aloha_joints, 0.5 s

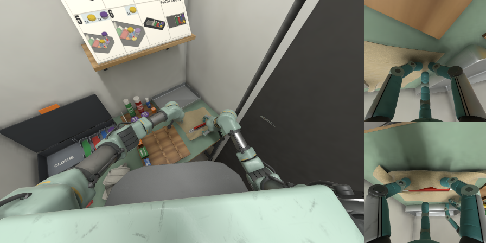R joints 15 18 -16 99 53 -97 -33, 519 -205 845, 42 17 -89, 9 97 23, 70, tips 0 -43 146, 37 22 146, -37 21 146. L joints 50 1 -72 52 48 -61 -24, 631 -35 819, 46 -17 -87, 16 98 -11, 14, tips 0 15 146, 13 -7 147, -13 -7 147. Torso joints 508. Base. Head -5 55. Camera 96 -8 1532, 57 -5 -82, -9 -100 0
[0.881, 0.015, -1.262, 0.900, 0.838, -1.065, -0.426, 0.10, 0.000, 0.015, 0.146, 0.013, -0.007, 0.147, -0.013, -0.007, 0.147, 0.253, 0.315, -0.282, 1.728, 0.919, -1.687, -0.583, 0.49, 0.000, -0.043, 0.146, 0.037, 0.022, 0.146, -0.037, 0.021, 0.146, 0.508, 0.000, 0.000, 0.000, -0.087, 0.959]

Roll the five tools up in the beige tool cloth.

[0.879, 0.013, -1.265, 0.886, 0.834, -1.058, -0.431, 0.13, 0.000, 0.015, 0.147, 0.021, -0.006, 0.150, -0.014, -0.007, 0.146, 0.282, 0.302, -0.291, 1.692, 0.911, -1.679, -0.589, 0.49, 0.000, -0.043, 0.147, 0.037, 0.022, 0.147, -0.037, 0.022, 0.146, 0.508, 0.000, 0.000, 0.000, -0.088, 0.958]
